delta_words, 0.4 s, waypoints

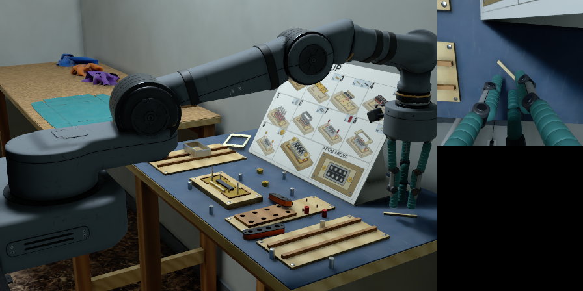R 371 454 1040, 0 100 1, 24 -1 97, 24. Base. Camera 493, 0 31 95, 100 1 0

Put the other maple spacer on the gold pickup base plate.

R down 24 away 1 tipaway 0 B500500500
